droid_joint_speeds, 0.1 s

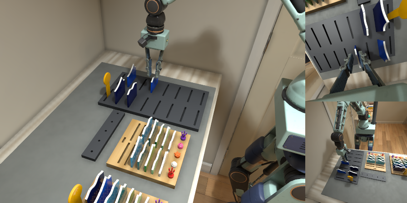R joints 16 42 9 90 -8 49 85, 571 -98 124, 0 0 -100, 100 1 0, 22. Torso joints 430. Base. Camera 308 710 688, 23 -72 -65, -94 -34 4

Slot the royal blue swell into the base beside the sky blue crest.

[0.00, 0.00, 0.00, 0.00, 0.00, 0.00, 0.00, 0.84, 0.000, 0.000, 0.000, 0.00]
